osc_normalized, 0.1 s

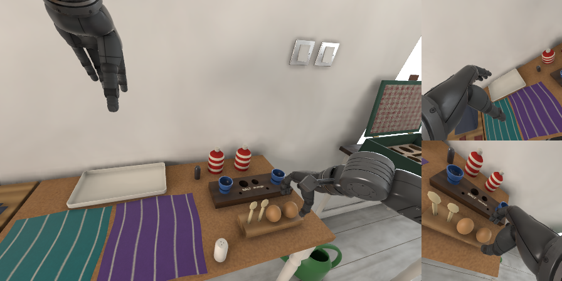R 421 -404 83, 0 0 -100, 99 -13 0, 65, tips 15 7 125, 24 86 126, 7 86 126, -10 40 66, -21 39 59. L 535 24 384, 0 0 -100, -100 0 0, 96, tips 15 12 123, 21 -106 124, 4 -106 125, -13 -107 122, -28 -104 102. Base. Head -19 19. Camera 187 -33 479, 80 -31 -51, -32 -94 7

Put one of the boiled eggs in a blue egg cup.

[0.001, -0.002, -0.046, 0.000, 0.000, 0.000, -0.35, 0.000, 0.000, 0.000, 0.000, 0.000, 0.000, 0.000, 0.000, 0.000, 0.000, 0.000, 0.000, 0.000, 0.000, 0.000, 0.000, 0.000, 0.000, 0.000, 0.000, 0.000, -1.00, 0.000, 0.000, 0.000, 0.000, 0.000, 0.000, 0.000, 0.000, 0.000, 0.000, 0.000, 0.000, 0.000, 0.000, 0.000, 0.000, 0.000, 0.000, 0.000, 0.000]
